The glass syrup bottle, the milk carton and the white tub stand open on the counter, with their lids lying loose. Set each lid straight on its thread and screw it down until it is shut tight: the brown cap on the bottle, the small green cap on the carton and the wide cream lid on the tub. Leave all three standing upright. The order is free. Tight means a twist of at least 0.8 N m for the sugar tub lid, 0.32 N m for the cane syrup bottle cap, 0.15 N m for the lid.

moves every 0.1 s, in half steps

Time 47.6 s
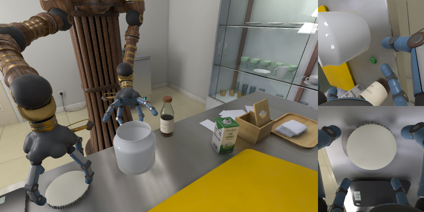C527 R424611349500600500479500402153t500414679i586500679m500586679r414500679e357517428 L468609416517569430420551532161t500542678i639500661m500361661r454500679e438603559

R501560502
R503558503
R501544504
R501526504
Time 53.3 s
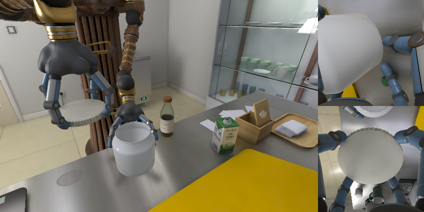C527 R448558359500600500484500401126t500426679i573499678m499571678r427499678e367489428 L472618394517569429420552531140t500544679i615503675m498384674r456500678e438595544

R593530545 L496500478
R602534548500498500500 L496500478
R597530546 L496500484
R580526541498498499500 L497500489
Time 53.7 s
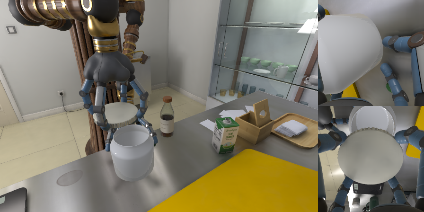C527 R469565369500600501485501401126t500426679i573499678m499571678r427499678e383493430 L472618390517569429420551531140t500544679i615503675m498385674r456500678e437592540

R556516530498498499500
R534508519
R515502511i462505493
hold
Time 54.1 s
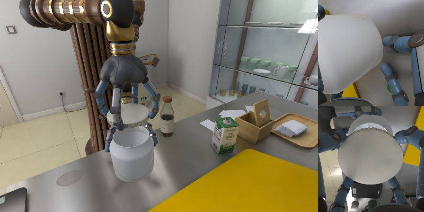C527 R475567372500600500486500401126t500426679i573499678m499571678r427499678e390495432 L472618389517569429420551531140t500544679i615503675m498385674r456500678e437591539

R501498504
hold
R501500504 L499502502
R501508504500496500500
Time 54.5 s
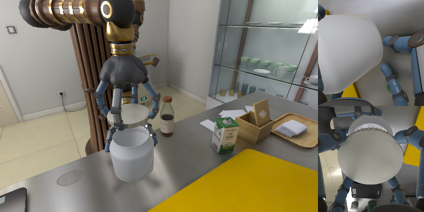C527 R475568372500600500487500401126t500426679i573499678m499571678r427499678e390495432 L472618389517569429420551531140t500544679i615503675m498385674r456500678e437591539

R501520504500492500500
R501538504500488500500
R499552504500486500500
R499558504500486500500
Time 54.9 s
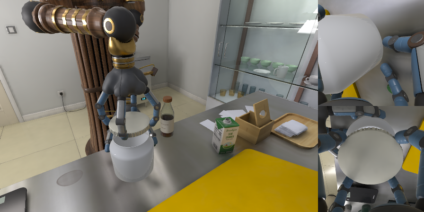C527 R475577372500600501496501400126t500426679i573499678m499571678r427499678e390499432 L472618389517569429420551531140t500544679i615503675m498385674r456500678e437591539

R501556504498486499500
R500544506498490499500
R499532504
R499522504
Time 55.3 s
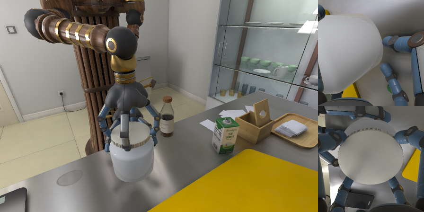C527 R475586372500600500502500400126t500426679i573499678m499571678r427499678e390505432 L472618389517569429420551531140t500544679i615503675m498385674r456500678e437591539

R501514504
R501508504
R501506504
L499500502502502501500
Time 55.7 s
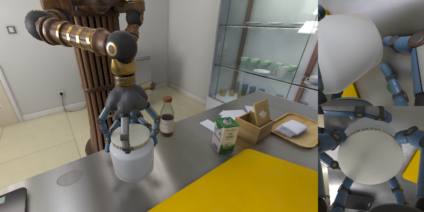C527 R475589372500600500502500400126t500426679i573499678m499572678r427499678e390506433 L472618389517569430420551531140t500544679i615503675m498385674r456500678e437591539

hold
hold
R501502504500522500500
R501504504500546500500
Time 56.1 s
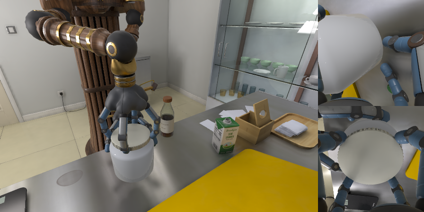C527 R475589372500600500490500400126t500426679i573499678m499572678r427499678e391506433 L472618389516569430420551532140t500544679i615503675m498384674r456500678e437591539

R501504504500568500500
R498504506500584500500
R498504506500592500500
R500504506500594500500
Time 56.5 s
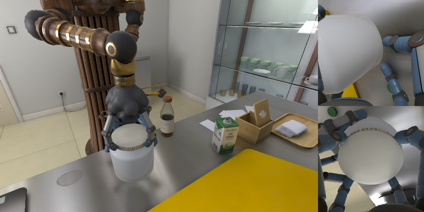C527 R475589372500600500433500425126t500426679i573499678m499572678r427500678e390506432 L472618389516569430420551532140t500544679i615503675m498384674r456500678e437591539

R500504506500592500500
R500504506500592500500t500520497i462506493m502464493r537502493e511514504
R500504506500592500500
R500504506500592500500
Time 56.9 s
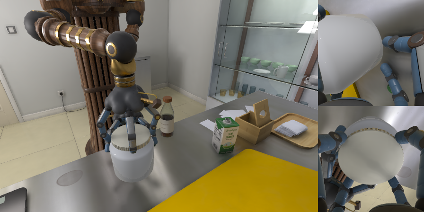C527 R475589372500600500401500485126t500426679i573499678m500572678r427500678e390507432 L472618389516569430420551532140t500544679i615503675m498384674r456500678e437591539

R500504506500594500500
R500504506500594500500
R500504506500592500500
R502504507500592500500
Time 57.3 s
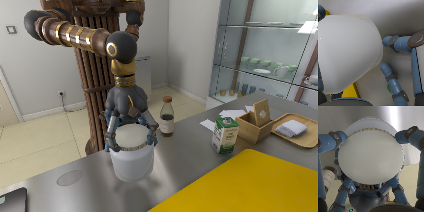C527 R475589372500600500415500553126t500426679i573499678m500572678r427500678e390506432 L472618389516569430420551532140t500544679i615503675m498384674r456500678e437591539

R502506507500592500500
R502508507500592500500
R502510507500594500500
R502514507500596500500
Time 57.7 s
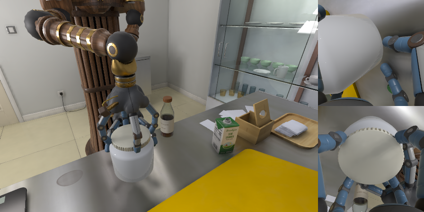C527 R475589373500600500470500595126t500426679i574498678m502572678r428501678e390506432 L472618389516569430420551532140t500544679i614503675m498384674r456500678e437591539

R502516507501598498500t500519498i462507493
R502518507501596498500i462510493m497463493r535499494
R503520505500580500500t500520498i461503493m497464493r535498493 L500500500
R503520505500562500500
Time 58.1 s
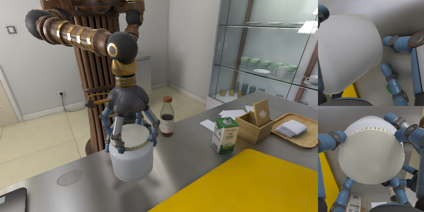C527 R475589373500600500530500595126t500426679i575495678m505571678r430502678e391506433 L471619389515569429420551533139t500544679i611506676m498385674r456500678e437591539

R503522505501552498500
R503522505501548498500
R503520505501540498500 Lr500500501
R502520507501528498500
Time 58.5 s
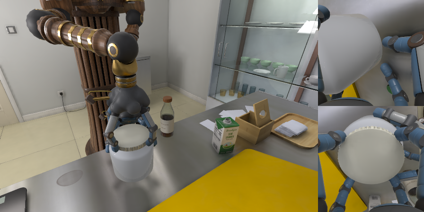C527 R476589372500600500555500583126t500425679i575495678m505571678r430502678e391506433 L471619389515569430420551533139t500544678i609505677m498386675r455500678e438591538

R500522506501518498500
hold
Lt500501501
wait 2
R502520507501514498500
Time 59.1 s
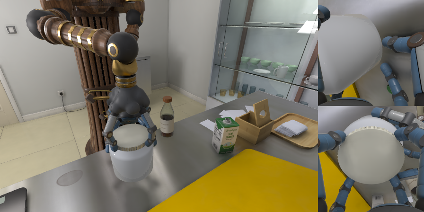C527 R476589372500600500558500582126t500425679i575494678m505570678r430502678e391506433 L471619389515569430420551533138t500544679i609505677m498386675r456500679e438591538

R502520507501524498500
R502522507501526498500
R502520507501522498500
R502520507501516498500
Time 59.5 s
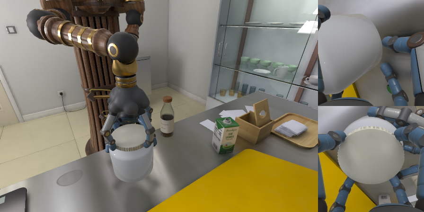C527 R476589372500600500567500574126t500425679i575494678m505570678r430502678e392506433 L471619389515569429421551533138t500544679i609506677m498386675r456500679e438591538

hold
hold
R502516507501504498500t500511499i479503498m497482498r517499498
R502510507501500498500t500499500i500500501m500499500r501500500
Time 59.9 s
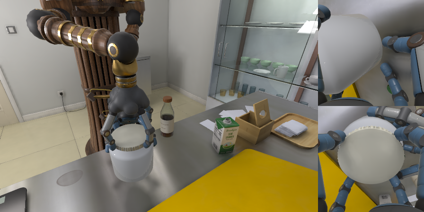C527 R476589372500600500566500575127t500424679i576494678m505570678r429501678e392506433 L471619389514569429421551534138t500544679i609506677m498386675r456500679e438591538

R500504506501496498500i501500500m500501500r499501500
R500498506500494500500t500499500i501500500m501502500r499501500
R500496506t500499500i501500500m501502500r499501500
Rt500499500i502500500m501503500r498501500 Lt500502500
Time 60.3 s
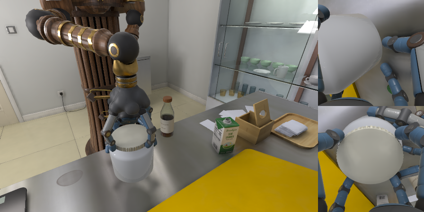C527 R476589373500600500564500577132t500421679i578494678m506572678r426501678e391505433 L471619389516569430420551533138t500543679i610505677m498386675r456500679e437591539

Rt500493500i508503500m498511500r489500500 Li494493502
Rt500490500i509504500m496513500r484499500 Lt500503499
R499496504i506505500m496510500r489499500 Lt500504499
R499492504t500499500m496506500r496499500 Li493494502
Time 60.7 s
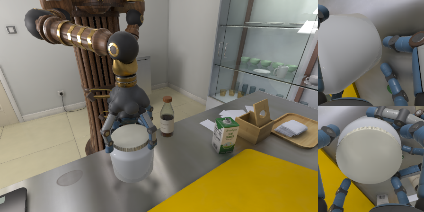C527 R476589373500600500564500577151t500411679i586498678m502582678r413501678e391505433 L472619389516569430420551532140t500545677i611505676m498386675r456500679e437591538

R501472504m497506500 Lt500502501i492494503m505508503
R501454504m497506501
R499448504t500501500i500501500m499502500
R499454504m500499500
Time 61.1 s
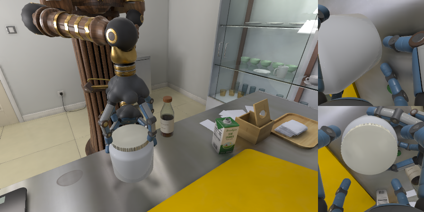C527 R476580373500600500564500577154t500414679i586500678m499587679r413500678e389501432 L471619389516570430420551533139t500545678i610505677m498386675r456500679e437591538

R501472502m501498500
hold
R501500504
hold
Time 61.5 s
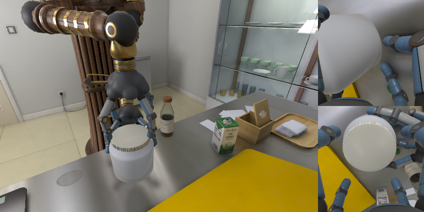C527 R476578373500600500564500577153t500414679i586500678m500586679r413500678e390499432 L471619389516570430420551533140t500545678i610505677m498386675r456500679e437591538

Lt500499501i509500495m500491495
Lt500498502i511500495m500489495
Lt500497502i513500494m500487494
Li513500493m500489493
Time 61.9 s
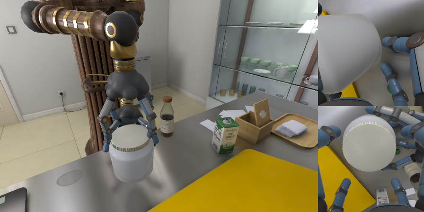C527 R476578373500600500564500577153t500414679i586500678m500586679r413500678e390499432 L471619389516570430420551533148t500542680i622505672m498375669r456500679e437591538

Li510500494m500492494
Lt500502499i508500494m500495496
Lt500505498i506500496
Lt500509498
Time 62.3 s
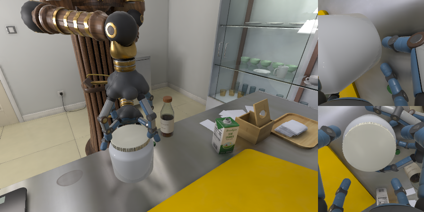C527 R476578373500600500564500577153t500414679i586500678m500586679r413500678e390499432 L472619389516570430420551533156t500544678i632505665m498369665r456500679e437591538

Lt500508498
Lt500503497
Lt500495497
Lt500487497
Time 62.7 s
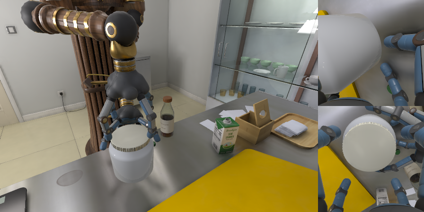C527 R476578373500600500564500577153t500414679i586500678m500586679r413500678e390499432 L471619389516570430420551533157t500545674i633505665m498368665r456500679e437591538

Lt500492501i501499499m500499499
Rt500503500i496500500m500497500r504500500 L501496504t500499503r499500500
Rt500508500i490500500m500491500r510500500 L498492512t500504504i501499499
R501496504500498500500t500511500i487500500m500488500r514500500 L495486524t500504502i503498498m501496498
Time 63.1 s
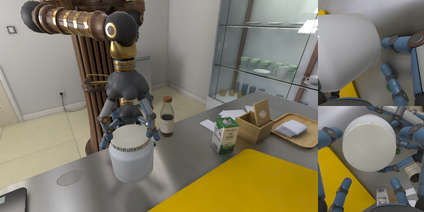C527 R476578373500600500564500577142t500419679i579500678m500581679r419500678e390499432 L471618390516570430420551533153t500542677i633504664m498369665r455500679e437592539

R501486509500486500500t500509500i487500500m500488500r513500500 L492478539t500502501i504497498
R504472514500472500500t500506500i487500500m500488500r513500500 L489468555t500502501m502496498
R508456521500450500500t500504500i488500500m500488500r512500500 L491458570i504498498m501496498e492522539
R513446531500428500500t500505500i488500500m500488500r512500500 L497448579m501496498
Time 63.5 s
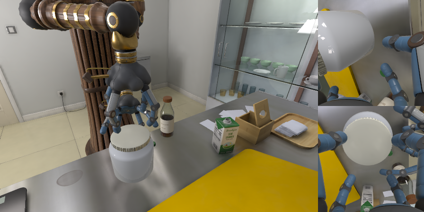C527 R477571375500600500538500592119t500427679i564500678m500566679r435500678e389496432 L469610403516569430420551532160t500544679i638501662m500364663r455500679e436597547

R521448546500410500500t500509500i488500500m500488500r512500500 L510438585498500499500t500499500i502499499m500496498
R529458561500400500500t500512500i489500500m500488500r511500500 L525432589498500499500
R536474574500396500500t500512500i489500500m500488500r511500500 L537424591498502499500t500499499
R539494579500396500500t500512500i489500500m500488500r511500500 L545418593498502499500t500499499
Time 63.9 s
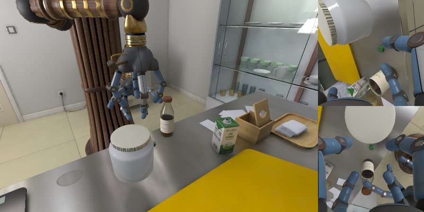C527 R484564389500600500463500593091t500441679i551500678m500552679r448500678e388491432 L475595422516567428421553532162t500543678i639500661m500361661r455500679e439603558

R537516572501396498500t500512500i489500500m500488500r511500500 L549418594498502499500
R531534562502396499500t500512500i489500500m500488500r511500500 L552420591498502499500
R522556544502398501500t500511500i489500500m500488500r511500500 L561430581496500499500
R515572532500400500500t500511500i496500500m500495500r505500500 L569442567492500498500
